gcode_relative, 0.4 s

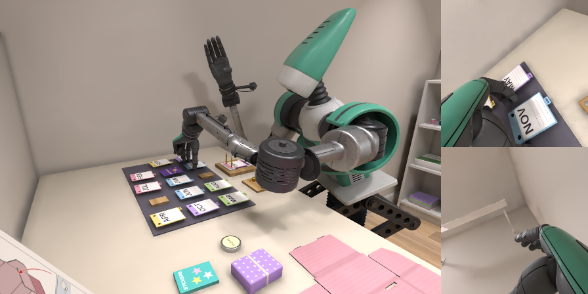R 451 -113 394, 27 88 39, 20 -45 87, 96, tips 15 -12 123, 21 106 124, 4 106 125, -13 107 122, -28 104 102. L 571 -58 24, 1 -2 -100, -34 94 -2, 67, tips 15 -6 125, 24 -88 125, 6 -88 125, -10 -40 66, -21 -39 59. Base. Camera 578 820 362, -13 -94 -31, -99 13 -1

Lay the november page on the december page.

T2 G91 G1 X0.3 Y0.1 Z-6.3 A0.0 B0.0 C0.0 S62.2
T2 M100 (thumb) 0.2 -0.2 0.0
T2 M100 (index) 0.0 2.0 0.0
T2 M100 (middle) 0.0 2.0 0.0
T2 M100 (ring) 0.3 0.1 2.1
